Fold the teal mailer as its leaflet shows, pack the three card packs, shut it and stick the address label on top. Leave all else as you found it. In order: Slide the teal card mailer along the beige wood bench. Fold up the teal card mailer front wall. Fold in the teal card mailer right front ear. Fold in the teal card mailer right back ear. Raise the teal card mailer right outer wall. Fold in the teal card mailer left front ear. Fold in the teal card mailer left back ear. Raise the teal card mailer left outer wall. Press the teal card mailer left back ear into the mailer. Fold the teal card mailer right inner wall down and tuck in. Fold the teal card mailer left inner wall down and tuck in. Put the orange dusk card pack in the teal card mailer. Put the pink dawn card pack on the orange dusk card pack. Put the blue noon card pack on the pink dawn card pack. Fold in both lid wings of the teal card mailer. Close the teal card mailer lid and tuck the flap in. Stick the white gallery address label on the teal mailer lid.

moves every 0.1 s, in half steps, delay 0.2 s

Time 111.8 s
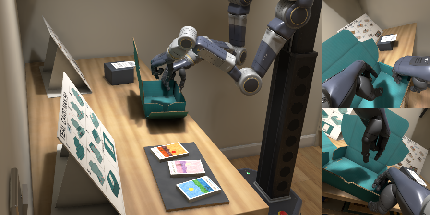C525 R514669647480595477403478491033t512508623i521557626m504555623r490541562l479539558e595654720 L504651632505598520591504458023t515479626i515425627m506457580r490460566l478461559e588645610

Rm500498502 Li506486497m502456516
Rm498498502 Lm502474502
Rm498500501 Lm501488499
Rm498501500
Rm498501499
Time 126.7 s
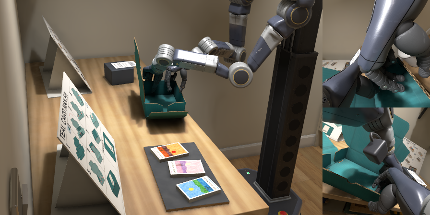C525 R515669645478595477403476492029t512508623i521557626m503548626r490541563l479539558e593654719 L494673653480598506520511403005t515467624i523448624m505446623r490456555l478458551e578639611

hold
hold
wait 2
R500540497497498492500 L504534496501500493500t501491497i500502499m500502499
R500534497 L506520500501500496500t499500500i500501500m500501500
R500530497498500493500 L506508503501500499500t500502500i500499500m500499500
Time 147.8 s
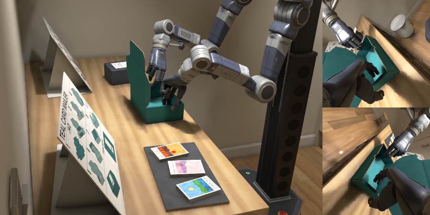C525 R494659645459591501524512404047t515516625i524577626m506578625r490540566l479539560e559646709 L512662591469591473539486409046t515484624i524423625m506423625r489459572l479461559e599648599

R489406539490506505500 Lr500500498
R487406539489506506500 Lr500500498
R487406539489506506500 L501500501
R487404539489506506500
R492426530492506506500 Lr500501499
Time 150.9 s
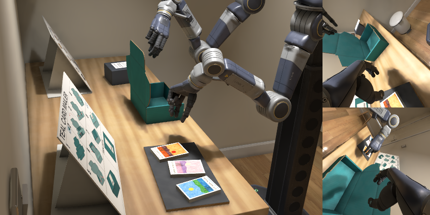C525 R493619619452587494514501401047t515516625i524577626m506578625r490540566l479539560e547636669 L518656552471592472542486410046t515484624i524423625m506423625r490460566l479461559e600647558

Lt500509502i497489502m499515492
Lt500518501i495480501m499526478
Lt501523498i494481498m500529462
Lt501519497i494484496m501518460
Lm501507474
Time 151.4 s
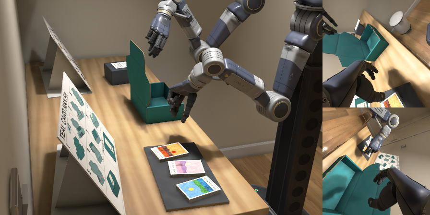C525 R493619619452587494514501401047t515516625i524577626m506578625r490540566l479539560e547636669 L518656553471592472542486410054t515493626i521410627m505439615r490460566l479461559e600647558

hold
Lm500500497
L501500499t500499500i500502500
L497504468502500507500t500495501i500504501m500500499
L492512425507500517500i500502500
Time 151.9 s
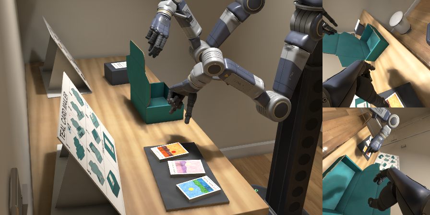C525 R493619619452587494514501401047t515516625i524577626m506578625r490540566l479539560e547636669 L518656553471592472542486410071t515512623i515397625m506457576r490460566l479461559e600647558

L489518401510500522500t500491502i500503500m500500499r500500499
L487518397508502524500t499497501i499496499
L492510428505502518500t500492501i499500500r500500499l500500499
L497504473t500488502i500506501m501500497r500500497l500500498
Lt500484502i500513502l501500497
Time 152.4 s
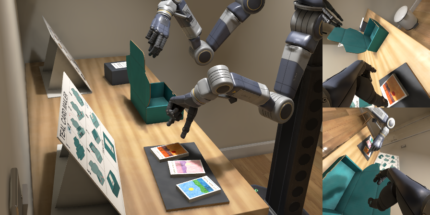C525 R493619619452587494514501401047t515516625i524577626m506578625r490540566l479539560e547636669 L514659533458588478543498410058t515504625i515406627m506456574r490460566l479461559e601647554

Lt499507499i500494499m500500501r500500501l500500501
Lt500512498
Ll500500502
Lt500505499
L500516500
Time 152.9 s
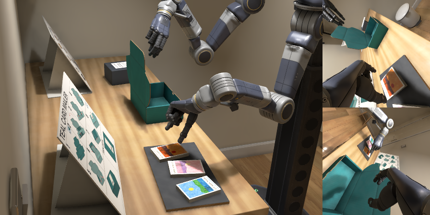C525 R493619619452587494514501401047t515516625i524577626m506578625r490540566l479539560e547636669 L514660530455587479543500410056t515501626i515404627m506457573r490460565l479461559e601646554

L496538499
L496548499
L496544499500502500500
L496538499
L499532499
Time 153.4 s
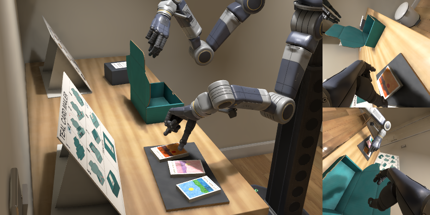C525 R493619619452587494514501401047t515516625i524577626m506578625r490540566l479539560e547636669 L513667529455587479543500410062t515506625i515402626m506456574r490460566l479461559e602647555

L500520500
L501506501
hold
hold
L501500501i500497499
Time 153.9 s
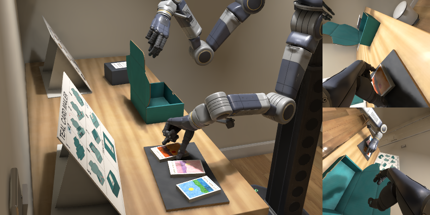C525 R493619619452587494514501401047t515516625i524577626m506578625r490540566l479539560e547636669 L512674529455587479542500409062t515506625i515402626m506456574r490460566l479461559e603648555

Lt500496500i500501500
L501500501
L501500501i500500499
Lt500497500
Lt500497499i500496498
Lt500497500i500491498
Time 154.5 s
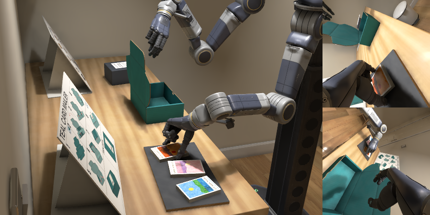C525 R493619619452587494514501401047t515516625i524577626m506578625r490540566l479539560e547636669 L512675529455587479542500409056t515502625i515407627m506456574r490460566l479461559e603648555

Lt500496500
Lt500495500
hold
Lt500496500
Lt500496500
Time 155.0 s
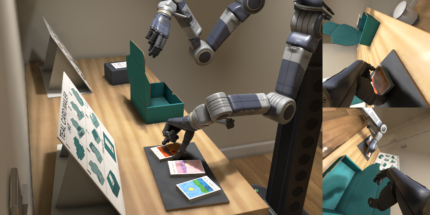C525 R493619619452587494514501401047t515516625i524577626m506578625r490540566l479539560e547636669 L512675529455587479542500409053t515496624i515399625m506456574r490460566l479461559e603648556

Lt500496500
Lt500496500
Lt500496500
Lt500496500
hold
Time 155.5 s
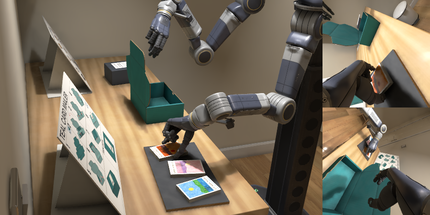C525 R493619619452587494514501401047t515516625i524577626m506578625r490540566l479539560e547636669 L512675529455587479542500409048t515491624i515399625m506456574r490460566l479461559e603648556

Lt500497500
hold
Lt500497500
Li500505501
Lt500491499i500512503m500500497r500500497l500499498
Lt501484498i501518503l501500497
